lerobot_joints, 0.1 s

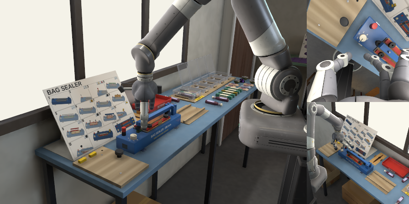R joints -30 26 -30 118 6 48 48, 528 26 131, 0 -2 -100, 31 -95 2, 34, tips 0 -29 176, 30 123 159, 0 28 179, -30 125 157. Torso joints 770. Base. Camera 195 1032 595, 27 -90 -34, -96 -29 3
{"j1.pos": -29.8, "j2.pos": 25.8, "j3.pos": -30.3, "j4.pos": 117.6, "j5.pos": 5.6, "j6.pos": 47.7, "j7.pos": 47.7, "grip.pos": 22, "thumb_x.pos": 0.0, "thumb_y.pos": -29.3, "thumb_z.pos": 176.1, "index_x.pos": 30.3, "index_y.pos": 122.9, "index_z.pos": 158.6, "middle_x.pos": 0.0, "middle_y.pos": 27.6, "middle_z.pos": 178.5, "ring_x.pos": -30.3, "ring_y.pos": 124.5, "ring_z.pos": 157.2, "t1.pos": 770.1, "forward.pos": 0.0, "left.pos": 0.0, "turn_left.pos": 0.0}

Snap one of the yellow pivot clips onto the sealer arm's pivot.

{"j1.pos": -26.2, "j2.pos": 27.6, "j3.pos": -23.2, "j4.pos": 114.3, "j5.pos": 3.3, "j6.pos": 47.8, "j7.pos": 31.3, "grip.pos": 22, "thumb_x.pos": 0.0, "thumb_y.pos": -29.5, "thumb_z.pos": 176.1, "index_x.pos": 30.3, "index_y.pos": 125.6, "index_z.pos": 156.1, "middle_x.pos": 0.0, "middle_y.pos": 27.7, "middle_z.pos": 178.5, "ring_x.pos": -30.3, "ring_y.pos": 123.8, "ring_z.pos": 157.2, "t1.pos": 770.0, "forward.pos": 0.1, "left.pos": 0.0, "turn_left.pos": 0.0}
